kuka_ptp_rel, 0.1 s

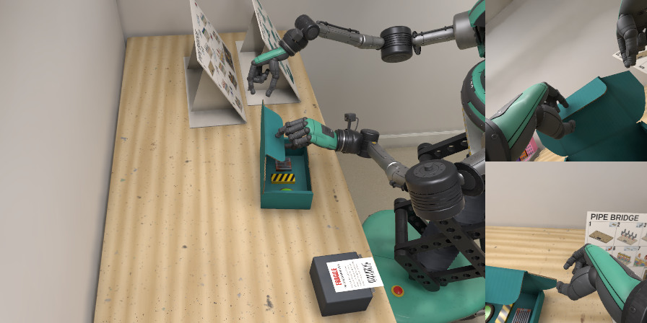R joints 62 11 -37 69 42 -65 42, 670 9 196, -1 53 -85, 100 1 0, 17, tips 15 24 124, 15 69 125, 6 44 74, -10 40 66, -22 39 60. L joints 87 48 -117 116 -28 -89 117, 571 178 177, 84 17 -52, -50 -11 -86, 17, tips 15 -24 124, 15 -69 125, 7 -44 74, -9 -40 65, -22 -39 59. Torso joints 270. Base. Camera 499 1038 1001, 14 -67 -73, -97 -23 2

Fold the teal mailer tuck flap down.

R: PTP_REL {A1 -0.08, A2 0.09, A3 0.01, A4 0.25, A5 -0.02, A6 -0.07, A7 0.09}
R: GRIP(16.9)
L: PTP_REL {A1 0.01, A2 0.03, A3 -0.02, A4 0.12, A5 -0.04, A6 -0.10, A7 -0.04}
L: GRIP(9.7)
